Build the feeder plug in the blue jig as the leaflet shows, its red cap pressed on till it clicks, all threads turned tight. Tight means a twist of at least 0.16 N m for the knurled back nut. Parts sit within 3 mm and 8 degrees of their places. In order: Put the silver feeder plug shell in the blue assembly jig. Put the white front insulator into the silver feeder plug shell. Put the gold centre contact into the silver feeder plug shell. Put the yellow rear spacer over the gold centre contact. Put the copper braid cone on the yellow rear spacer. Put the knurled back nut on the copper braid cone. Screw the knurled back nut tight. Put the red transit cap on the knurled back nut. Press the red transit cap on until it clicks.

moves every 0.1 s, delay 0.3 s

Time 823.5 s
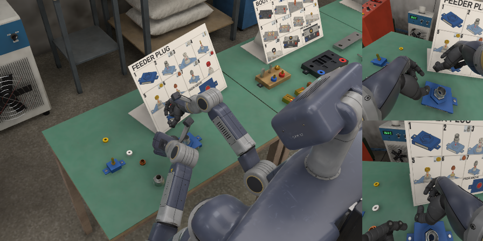C545 R482741487451586485472500596019t517523606i517571607m506544574r490540566l478539560e562737419 L486743466526571566592501462015t515474624i515431625m506457572r490460564l479461558e481740352

R468518475 L456499477500496500500t500494499i501507499m500500499r500500499l500500499e499500481
R475515480 L465501481500496500500t500501501i500499501m500500501r500500501l500500501e499500486
R484511487 L475501486500497500500t500497500i500504499m501500500r500499500l500499500
R493505494 L488500493t500502501i500498501m500500501r500500501l500500501
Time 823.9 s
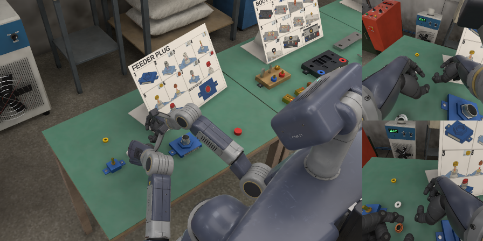C545 R465748475451586485471500596019t517523606i517571607m506544574r490540566l478539560e558735415 L466742456523571567595501467010t515471623i515435625m506457574r490460565l479461559e480741341

hold
L501499500i500497501
hold
hold
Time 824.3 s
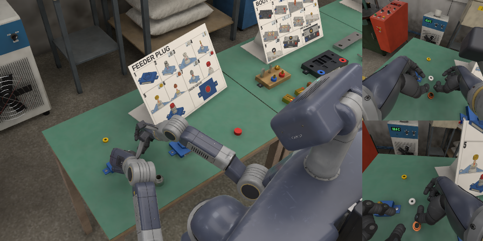C545 R456753468451586485471500596019t517523606i517571607m506544574r490540566l478539560e555734413 L454742449520570568596500471008t515470624i516437625m507457574r490459566l479461560e480742337

Li499500500
hold
L502499501
hold
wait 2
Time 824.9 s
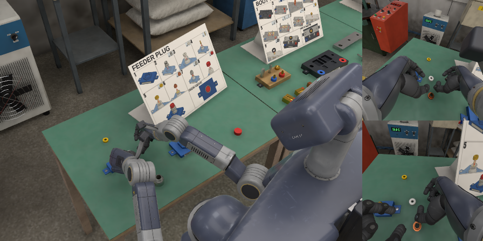C545 R456753468451586485471500596019t517523606i517571607m506544574r490540566l478539560e555734413 L454742449520570568596500471011t515472624i515434626m506457574r490460566l478461560e480742337

R497505498 L491499494500499500500
R492512497 L479499488500498500500
R488517496 L468501484500497500500
R486518496 L464504482500496500500e494496489
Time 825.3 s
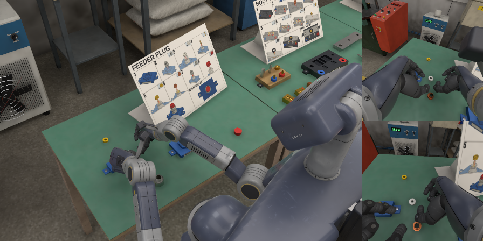C545 R456753469451586485471500596019t517523606i517571607m506544574r490540566l478539560e555734413 L453742449520571568596500471011t515472624i515434626m506457574r490460566l478461560e480742337

R488515496 L469505483500497500500
R492510497t500504500i500496500 L478504488500498500500
R497506498t501505500i501495500 L490501494
R500503500
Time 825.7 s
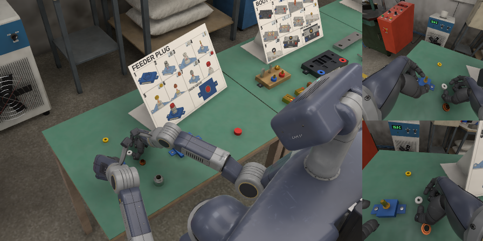C545 R450761467451586485471500596019t517523606i517571607m506544574r490540566l478539560e554732414 L439744442517571569597500476011t515472624i515434626m506457574r490460566l478461560e479741333

Ri501495500
Ri500496500
Rt500501500
Rt500502500
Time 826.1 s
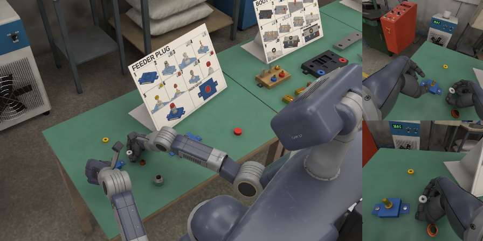C545 R449764466451586485471500596012t518528606i518566608m506544574r490540566l478539560e552731414 L435744440516570569597500477011t515472624i515434626m506457574r490460566l478461560e479740331

hold
Rt500501499i501498499m500500498r500500499l501500498 Lt500504501i500494501
Rm500500497r500500497l501500497 Lt499516502i499481502
Rt500501499i501496499m500500497 Lt500530501i499472500
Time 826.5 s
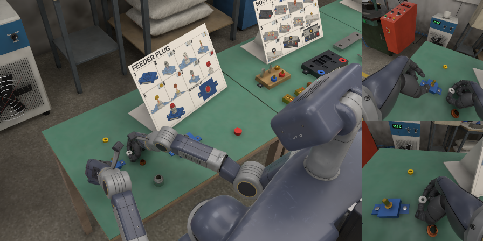C545 R448764466451586485471500596009t518529606i518563608m506543574r490540566l478539560e552731414 L435744440516570569597500477011t515472624i515434626m506457574r490460566l478461560e479740331

Rm500500497r500500497l500500498 Lt500534498i500471498
Rm500500497r500501498l500501498 Lt501525497i501477496
Rr500501498 Lt500515497
Ri500498499
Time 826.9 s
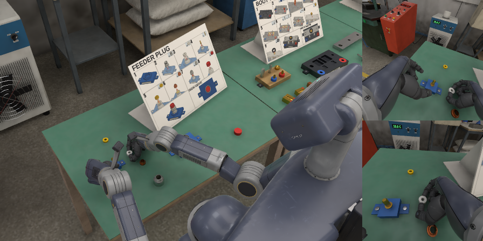C545 R449764466451586485471500596009t518529606i518562608m506544571r490540563l479539557e552731414 L435744440516570569597500477042t515492626i514413627m506457574r490460566l478461560e479740331

hold
hold
R501494499t500504499i500495498m500500499l500500499 Lt500496501i500509501
R502488499t500507497i501492496m500501498r500501498l500501498 Lt500488501i500516499
